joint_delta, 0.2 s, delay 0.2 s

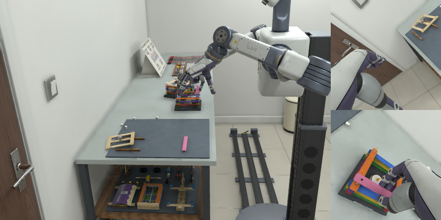R joints 65 88 -87 120 49 -42 48, 464 -395 117, 1 -1 -100, 100 4 1, 15, tips 15 31 124, 24 61 126, 7 61 125, -10 41 63, -21 39 57. L joints 66 106 -40 133 94 -73 33, 374 388 368, 0 0 -100, -100 0 0, 96, tips 15 12 123, 21 -106 124, 4 -106 125, -13 -107 122, -28 -104 102. Torso joints 747. Base. Camera 236 1556 761, 20 -91 -37, -98 -20 -6

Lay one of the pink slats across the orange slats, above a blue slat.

R491495495494484509511485t500504499i500499500m500499499r500500500l500500501 B500500500
